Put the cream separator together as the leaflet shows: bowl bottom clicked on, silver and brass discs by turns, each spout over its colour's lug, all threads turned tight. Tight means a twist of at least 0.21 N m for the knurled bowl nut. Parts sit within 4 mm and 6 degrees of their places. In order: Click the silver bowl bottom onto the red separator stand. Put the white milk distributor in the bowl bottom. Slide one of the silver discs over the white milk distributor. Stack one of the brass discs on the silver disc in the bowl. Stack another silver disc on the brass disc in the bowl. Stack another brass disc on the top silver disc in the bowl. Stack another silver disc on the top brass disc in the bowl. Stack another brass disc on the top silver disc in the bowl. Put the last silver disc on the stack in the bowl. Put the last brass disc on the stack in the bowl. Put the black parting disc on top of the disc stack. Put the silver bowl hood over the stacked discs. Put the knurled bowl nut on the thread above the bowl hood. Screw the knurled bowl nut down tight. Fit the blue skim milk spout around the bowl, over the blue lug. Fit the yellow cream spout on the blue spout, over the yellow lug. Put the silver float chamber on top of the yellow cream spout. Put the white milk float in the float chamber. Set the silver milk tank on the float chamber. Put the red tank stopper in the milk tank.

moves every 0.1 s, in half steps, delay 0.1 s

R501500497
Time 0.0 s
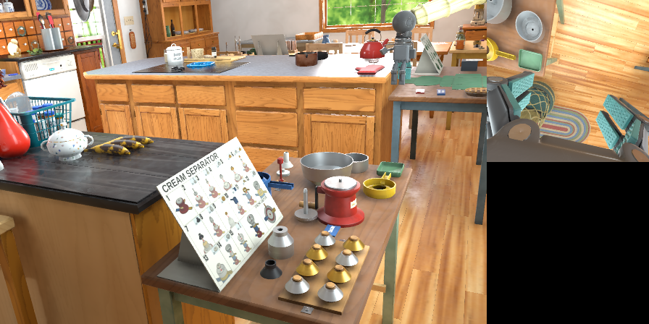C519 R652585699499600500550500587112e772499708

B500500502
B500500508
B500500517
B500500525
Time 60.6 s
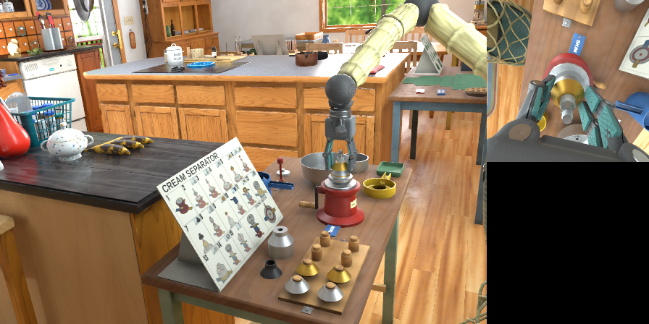C519 R564622569500600500410500545054e646514642

hold
hold
hold
R499500498500500500511
hold
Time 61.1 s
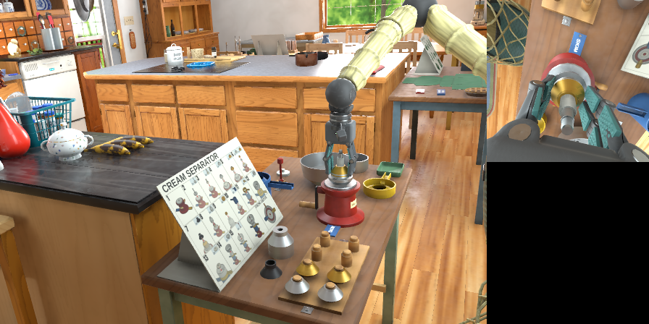C519 R564623569500600500410500545054e645514642

hold
hold
R499494498
R496472491
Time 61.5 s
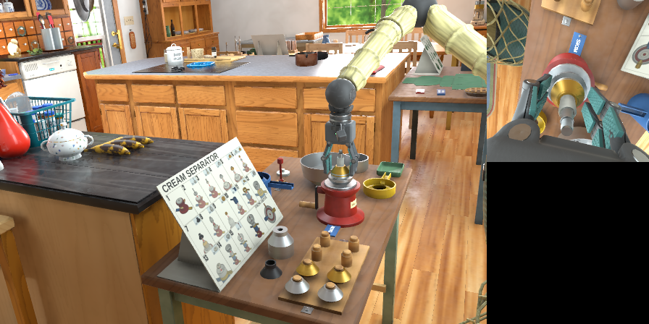C519 R564623569500600500410500545066e645514642

R490452476
R474460443e466478463
R460484415e432486444
R452508399e413492431
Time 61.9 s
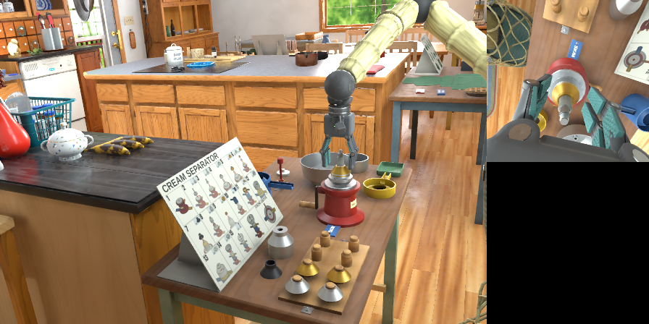C519 R560615560499600500410500545066e638509634

R451518397e411496428
R457522399e413504427
R455526400e416508425
R452528399e418512424
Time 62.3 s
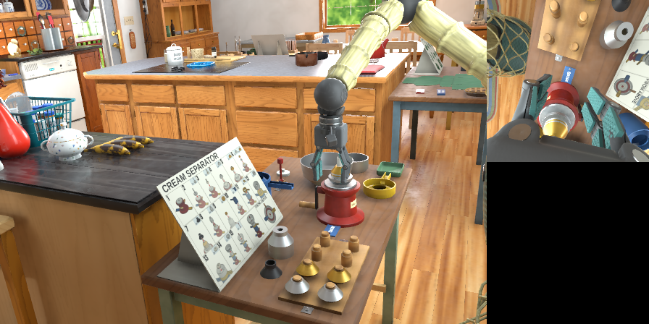C519 R550619538500600500411500545066e619510618

R453528400e424516422
R456528401e427518420
R455526400e431522418
R453526400e434526416
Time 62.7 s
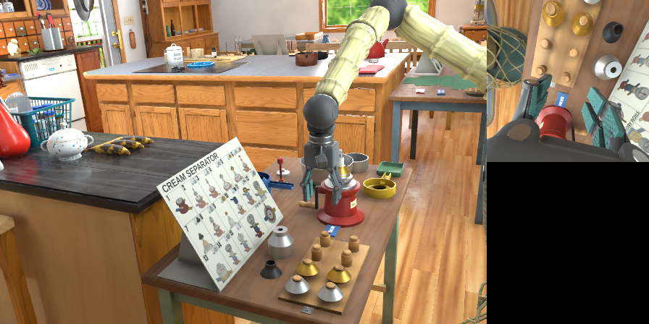C519 R540625517500600500410500545066e603513600

R453528400e440528414
R455528400e442532413
R455528400e446534413
R453532400e450538411
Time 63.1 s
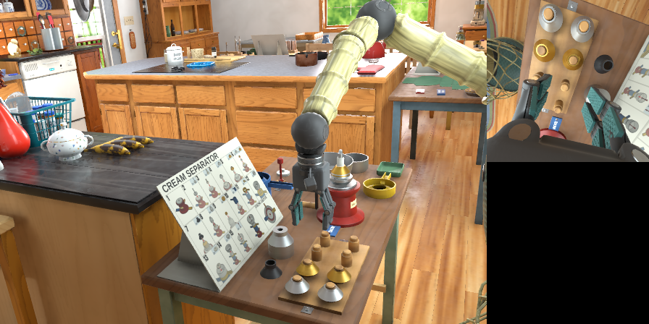C519 R530631495501600500410500545066e590520581

R455538404e454542411
R460546415e458546420
R467552429e464548431
R478552455e474540452
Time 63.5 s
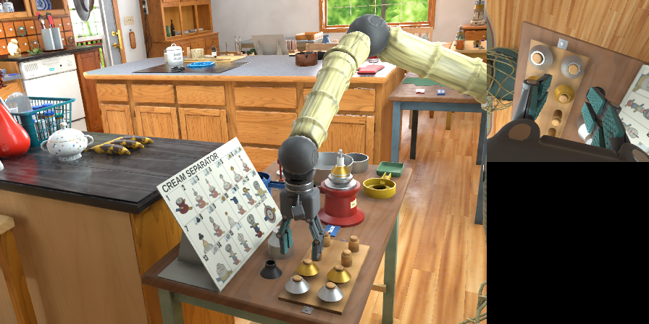C519 R521640475501600500410501545066e581530564

R488544479e485528474
R495526494e493516490
Re497504499
hold
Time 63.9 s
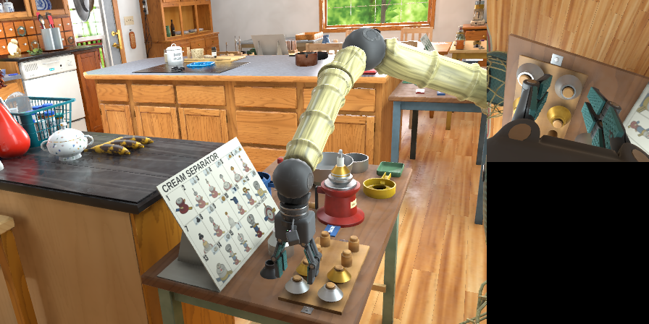C519 R519647471500600500411500545066e578534560

hold
R501510502501500502500
R501520502
R501528502
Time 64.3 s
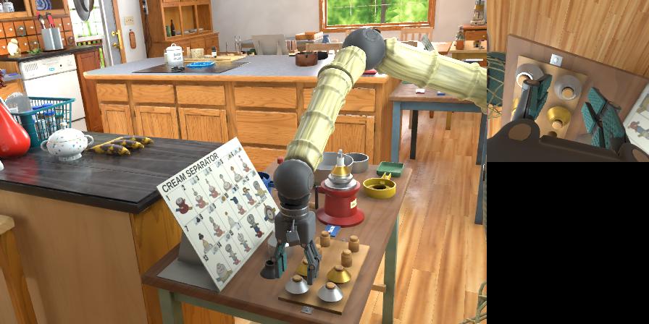C519 R519649471499600500410499544066e578535559

R500528500
R500526500e493520499
R500522500
R501512502
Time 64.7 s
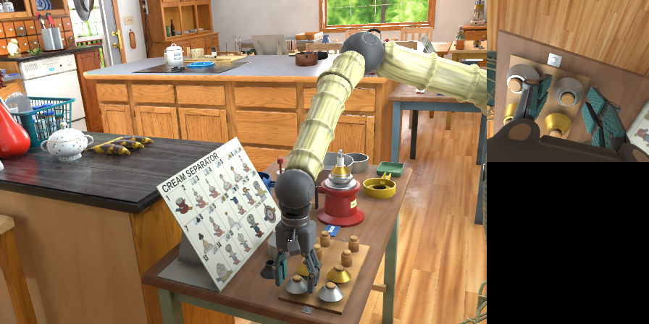C519 R519654471499600500410499545066e577538559

hold
R500500500
R500500500500500500485
R500500500
